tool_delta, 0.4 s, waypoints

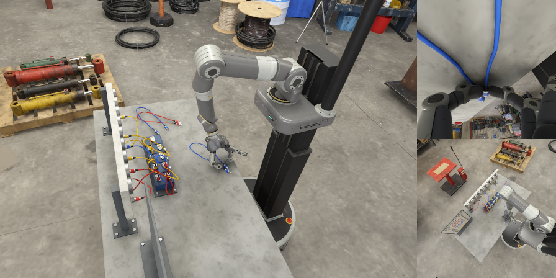R 175 1141 996, 40 84 -36, 80 -13 59, 9, tips 0 -18 156, 30 124 157, 0 15 160, -30 122 160. Base. Camera 1989, 5 69 72, 100 -8 0

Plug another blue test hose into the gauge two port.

R496504494499500501491t500503500i500493506m500492496r500498502 B500500500
